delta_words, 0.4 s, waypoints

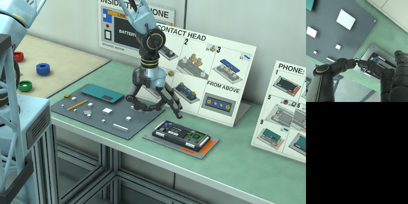R 12 912 1551, 0 100 0, 100 0 -5, 3, tips 0 -15 158, 30 111 167, 0 11 160, -30 111 168. Camera 975, 2 49 87, 100 -3 0

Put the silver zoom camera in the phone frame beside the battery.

R right 101 down 3 near 87 tipaway 0 close 3t500501499i500500500m500497498r500500500
